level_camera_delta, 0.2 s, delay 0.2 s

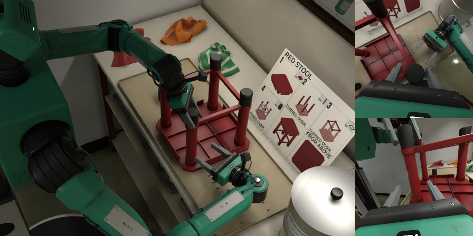R 95 1255 1028, -72 0 69, 69 0 72, 71. L 49 1130 1076, 40 91 -9, -22 0 -98, 64. Base. Camera 1378, 0 73 69, 100 0 0

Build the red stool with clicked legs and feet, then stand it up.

R500500500500500500500 L498499501 B500500500
